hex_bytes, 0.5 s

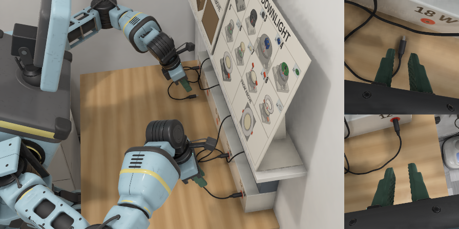R 46 924 701, 42 91 6, 16 0 -99, 22. L 20 1005 1178, 41 91 10, 25 0 -97, 22. Camera 1067, -2 70 72, 100 3 0

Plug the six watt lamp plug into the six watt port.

7FF8017FF800800800CDD7EC8118C9800800800CC5
